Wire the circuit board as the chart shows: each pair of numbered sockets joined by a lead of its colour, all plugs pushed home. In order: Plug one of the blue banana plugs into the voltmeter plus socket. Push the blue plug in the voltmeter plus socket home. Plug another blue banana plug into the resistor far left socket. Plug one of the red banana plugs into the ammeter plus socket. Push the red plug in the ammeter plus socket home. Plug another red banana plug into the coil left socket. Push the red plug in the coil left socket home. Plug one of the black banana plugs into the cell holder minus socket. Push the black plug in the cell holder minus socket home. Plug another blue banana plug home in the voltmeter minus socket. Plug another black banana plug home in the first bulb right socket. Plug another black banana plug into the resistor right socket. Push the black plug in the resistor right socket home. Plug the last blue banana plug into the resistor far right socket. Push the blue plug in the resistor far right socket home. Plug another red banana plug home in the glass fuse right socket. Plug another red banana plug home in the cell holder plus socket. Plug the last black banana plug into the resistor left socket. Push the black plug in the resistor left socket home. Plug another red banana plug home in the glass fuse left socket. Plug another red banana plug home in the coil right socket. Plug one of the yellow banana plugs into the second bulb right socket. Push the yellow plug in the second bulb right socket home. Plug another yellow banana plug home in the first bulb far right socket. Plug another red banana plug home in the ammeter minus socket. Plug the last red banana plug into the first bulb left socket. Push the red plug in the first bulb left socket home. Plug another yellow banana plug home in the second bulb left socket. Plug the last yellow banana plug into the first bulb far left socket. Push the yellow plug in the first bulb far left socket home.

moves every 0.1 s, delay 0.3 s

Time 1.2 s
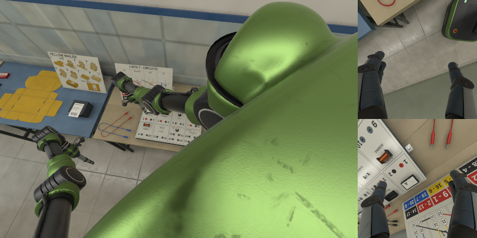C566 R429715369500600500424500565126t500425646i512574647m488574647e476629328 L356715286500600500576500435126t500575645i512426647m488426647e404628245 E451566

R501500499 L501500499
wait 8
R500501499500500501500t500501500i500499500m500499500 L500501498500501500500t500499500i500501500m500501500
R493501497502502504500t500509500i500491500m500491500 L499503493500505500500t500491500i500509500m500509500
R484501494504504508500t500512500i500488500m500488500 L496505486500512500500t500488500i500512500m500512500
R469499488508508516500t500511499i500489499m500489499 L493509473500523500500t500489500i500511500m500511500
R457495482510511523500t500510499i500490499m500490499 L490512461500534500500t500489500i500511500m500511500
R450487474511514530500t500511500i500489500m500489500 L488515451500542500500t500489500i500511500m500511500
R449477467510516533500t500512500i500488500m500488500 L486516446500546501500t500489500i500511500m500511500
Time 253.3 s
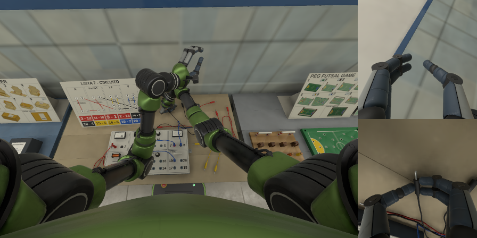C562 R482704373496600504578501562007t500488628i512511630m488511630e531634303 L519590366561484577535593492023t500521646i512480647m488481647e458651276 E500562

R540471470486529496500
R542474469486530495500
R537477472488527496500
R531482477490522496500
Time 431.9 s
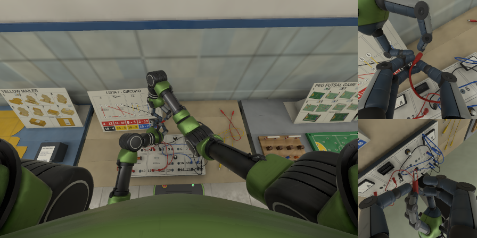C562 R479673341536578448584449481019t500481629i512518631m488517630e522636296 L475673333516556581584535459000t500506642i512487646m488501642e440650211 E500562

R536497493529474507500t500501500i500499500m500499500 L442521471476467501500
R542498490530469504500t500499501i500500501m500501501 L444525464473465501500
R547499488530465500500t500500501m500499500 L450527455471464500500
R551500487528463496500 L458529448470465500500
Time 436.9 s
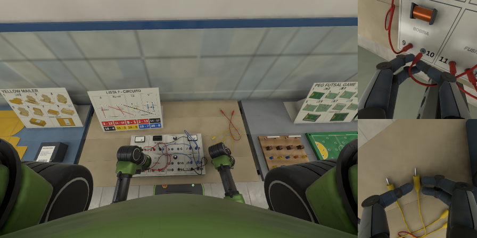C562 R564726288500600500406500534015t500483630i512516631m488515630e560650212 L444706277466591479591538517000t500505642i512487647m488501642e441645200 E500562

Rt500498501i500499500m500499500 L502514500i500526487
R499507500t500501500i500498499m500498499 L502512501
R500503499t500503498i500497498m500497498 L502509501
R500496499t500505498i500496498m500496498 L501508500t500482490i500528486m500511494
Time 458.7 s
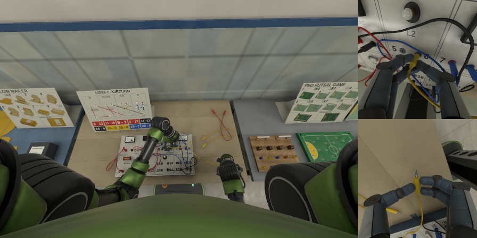C562 R562715284503600499464500407007t500488627i512512630m488512630e558635186 L484711310482594472598521507000t500504642i512485648m488499642e444657245 E500562

Lt500479486i500529486m500510494
hold
hold
R498497501500500501500
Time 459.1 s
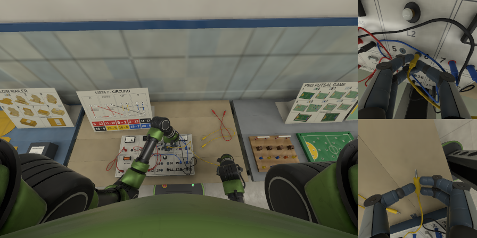C562 R562715284503600499464500407007t500488627i512512630m488512630e559635186 L484711310482594472598521507000t500504642i512485648m488499642e444657245 E500562

R496490503499500502500 L501502499
R492479508497501504500 L502503499
R488467514495502507500
R484458520493502509500 L502503499
R480453524492500511500 L502504499
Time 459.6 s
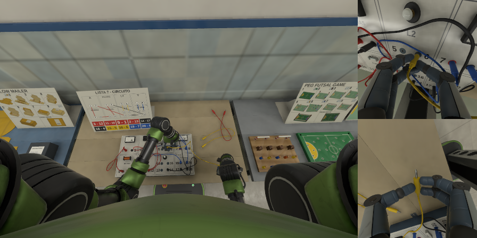C562 R561714284503600498464499407007t500488627i512512630m488512630e559635186 L484711310482594472598521507000t500504642i512485648m488500642e444657245 E500562

R477452528491497513500
R474453532490494514500 L501505499
R472457536489489514500 L501505498
R471460539488485513500 L501506498
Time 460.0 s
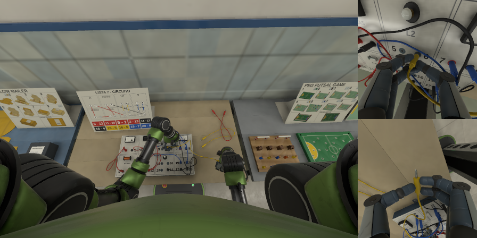C562 R557702289494600492463490408007t500488627i512512630m488512630e558639192 L484712310482594472598521507000t500503642i512485648m488500642e444657245 E500562

R470465541486481512500
R470468542485478511500
R473475539486478509500
R478481532488481507500
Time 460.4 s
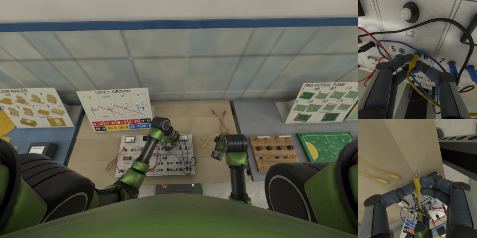C562 R548687300481596480475475407007t500488627i512512630m488512630e556650211 L484712310482594473598521507000t500503641i512484648m488500642e444657245 E500562

R485488522491486505500
R491493513494492503500
hold
hold
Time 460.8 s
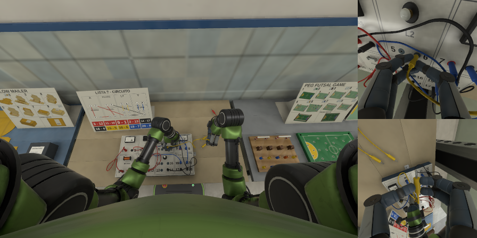C562 R539679311478590462497461408007t500488627i512512630m488512630e556657239 L484712310482594472598521507000t500503641i512484648m488499642e444657245 E500562

hold
hold
L501504498t500482489i500528487m500509495
L501502498t500492495i500520492m500502499
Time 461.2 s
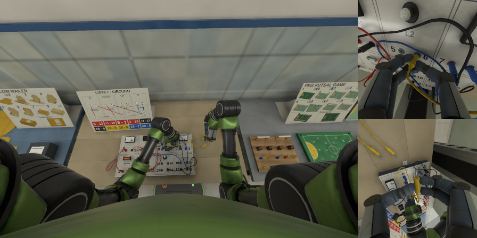C562 R536676315479586454507455411007t500488627i512512630m488512630e555657247 L484712310482594472598521507000t500502641i512484648m488499642e444657245 E500562

L501501498t500506502i500508497m500491503
L501500498t500513504i500501499m500486505
L500500499t500513504
L500499499t500511503i500501499
L500496499501500500500t500508502
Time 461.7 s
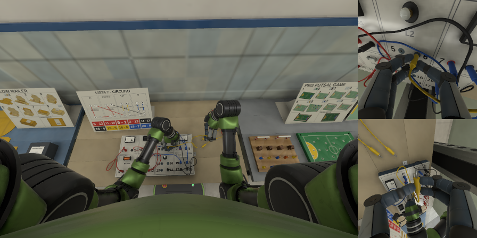C562 R536676315479586454507455411007t500488627i512512630m488512630e555657247 L484712310482594472598521507000t500506642i512485647m488495643e444657245 E500562

L499493499
L498490499502500501500i500502499
L498488499503500502500t500496500i500501499m500504500
L498489499503500502500t500493499m500505500
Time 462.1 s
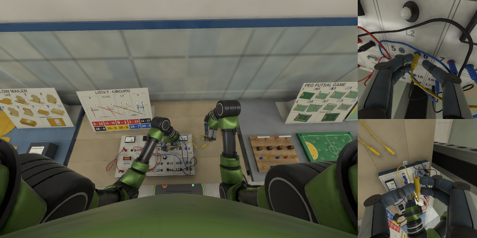C562 R536676315479586454507455411007t500488627i512512630m488512630e555657247 L484711310482594472598520507018t500519646i512484647m488485647e444657244 E500562

L498491499t500493499i500499500m500505500
Lt500493500m500505500
Lt500494500m500505500
Lt500494500m500505500
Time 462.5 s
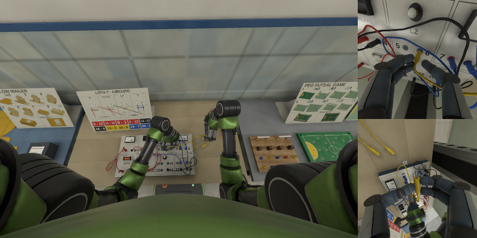C562 R536676315479586454507455411007t500488627i512512630m488512630e555657247 L484707310481595475597522507012t500516646i512485646m488489647e443657243 E500562

Rt500503499i500496499m500495497 Lt500494500m500506500
L500501500501500500500t500494500m500506500
L500502500t500494500m500505500
L500504499t500495498i500502500m500504498
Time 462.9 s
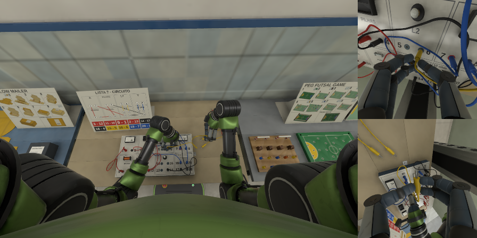C562 R536676315479586454507455411007t500488627i512512630m488512630e555657247 L483706310480595475597522507002t500508646i512484646m488494647e443657243 E500562

L500505499t500486492i500511497m500512494
L499506499t500477485i500519493m500520489
Rt500505498i500496498m500496498 Lt500472480i500523489m500525485
Lt500473482i500522490
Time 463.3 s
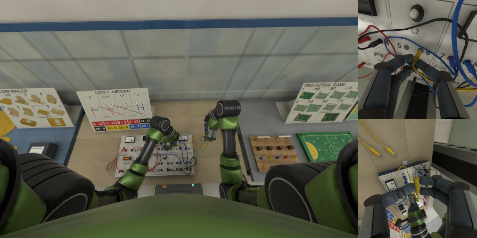C562 R536676315479586454507455411007t500488628i512512630m488511629e555657247 L483707310480595476597522508000t500504646i512485646m488497647e443657243 E500562

Lt500474482m500522487
hold
Lm500520487
hold
hold
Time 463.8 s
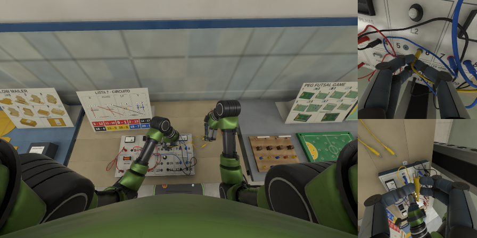C562 R536676315479586454507455411006t500488628i512512630m488511629e555657247 L483707310481595476597522507000t500501644i512487646m488501646e443657243 E500562

L499504499
L500504499
L501504499
L502504499
L502505499
L502506499t500475483
L501507499m500519488
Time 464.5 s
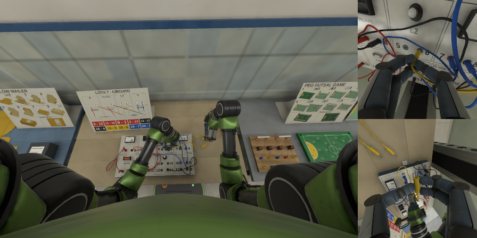C562 R536676315479586454507455411006t500488628i512512630m488511629e555657247 L484707310481595476597522508000t500501644i512487646m488502645e443657243 E500562

L500509499
Rm500497499 L500511499
L499512499
L499511499
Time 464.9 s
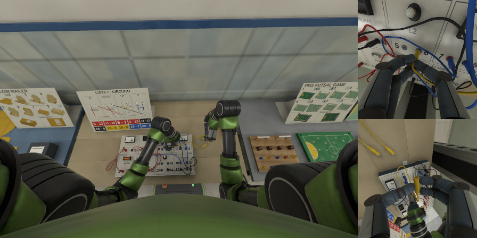C562 R536676315479586454507455411006t500488628i512512630m488511629e555657247 L485708310480595477597522508000t500501643i512487645m488502645e443657243 E500562

L499510500
hold
L499510499
hold
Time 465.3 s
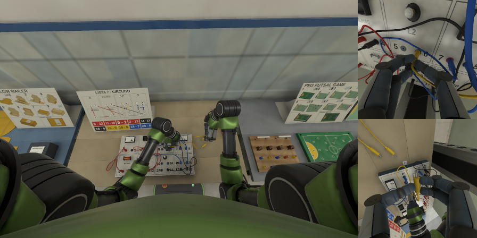C562 R536676315479586454507455411006t500488628i512512630m488511630e555657248 L485709310480595477597522508000t500500643i512487645m488502645e443657243 E500562

L499509498
L500509499
hold
L499509500
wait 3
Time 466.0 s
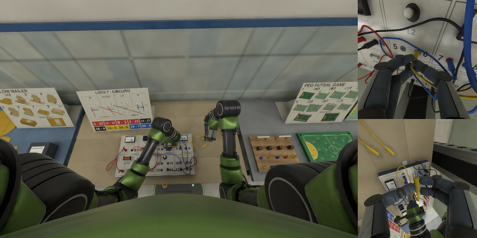C562 R536676315479586454507455411006t500488628i512512630m488511630e555657248 L485709310480595477597522508000t500500643i512486645m488502645e443657244 E500562

hold
L498508500t500480487i500521492m500515491
L498507500t500495496i500512497m500502497
L499505500t500512501i500501500m500486501
L499503500t500519503i500497502m500483502
L500501500t500520504i500496502m500483502
Lt500512503i500496502
L500498499t500503501
